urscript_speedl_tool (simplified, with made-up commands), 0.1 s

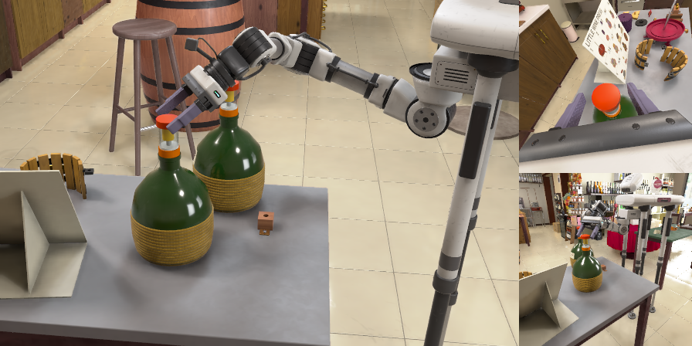R -174 505 1186, -75 59 -30, -38 0 93, 75. Base. Camera 819, 1 47 88, 100 -2 0

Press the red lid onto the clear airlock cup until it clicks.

speedl(in_tool([0.014, -0.002, -0.047, 0.00, 0.00, 0.00]), a=5)
rq_move(80)
set_base([0.000, 0.000, 0.00])
